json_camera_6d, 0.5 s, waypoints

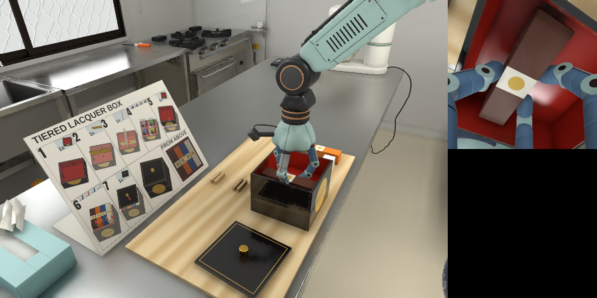R 160 68 761, 4 88 47, 55 -41 73, 36, tips 0 -29 147, 20 14 145, -19 14 145. Base. Camera 553, -4 -87 -50
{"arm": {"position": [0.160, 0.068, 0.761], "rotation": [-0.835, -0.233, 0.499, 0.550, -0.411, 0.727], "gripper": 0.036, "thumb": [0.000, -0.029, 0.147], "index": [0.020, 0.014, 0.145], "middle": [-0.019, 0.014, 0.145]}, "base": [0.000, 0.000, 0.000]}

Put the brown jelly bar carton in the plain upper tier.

{"arm": {"position": [0.160, 0.069, 0.761], "rotation": [-0.835, -0.235, 0.498, 0.550, -0.410, 0.728], "gripper": 0.046, "thumb": [0.000, -0.034, 0.147], "index": [0.024, 0.017, 0.145], "middle": [-0.023, 0.017, 0.146]}, "base": [0.000, 0.000, 0.000]}
